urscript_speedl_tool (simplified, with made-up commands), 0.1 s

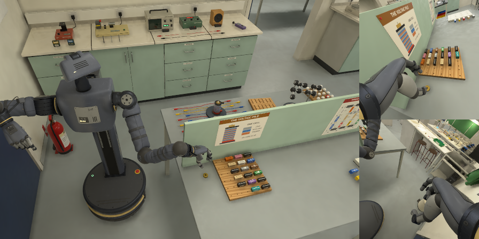R -657 879 713, 15 98 14, 67 0 -75, 40, tips 15 9 116, 15 85 117, 7 43 74, -10 40 66, -22 39 59. L 170 1049 750, 31 94 -12, -66 13 -74, 41, tips 15 -19 124, 24 -75 126, 6 -75 125, -10 -40 66, -21 -39 60. Base. Camera 1238, 2 70 71, 100 -3 0

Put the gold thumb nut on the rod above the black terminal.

right: speedl(in_tool([0.000, 0.000, 0.000, 0.00, 0.00, 0.00]), a=5)
right: rq_move(147)
right: set_thumb([0.000, 0.000, 0.000])
right: set_index([0.000, 0.000, 0.000])
right: set_middle([0.000, 0.000, 0.000])
right: set_ring([0.000, 0.000, 0.000])
right: set_little([0.000, 0.000, 0.000])
left: speedl(in_tool([-0.025, -0.045, 0.194, -0.17, -0.60, -0.38]), a=5)
left: rq_move(144)
left: set_thumb([0.000, 0.000, 0.000])
left: set_index([0.000, 0.000, 0.000])
left: set_middle([0.000, 0.000, 0.000])
left: set_ring([0.000, 0.000, 0.000])
left: set_little([0.000, 0.000, 0.000])
set_base([0.000, 0.000, 0.00])
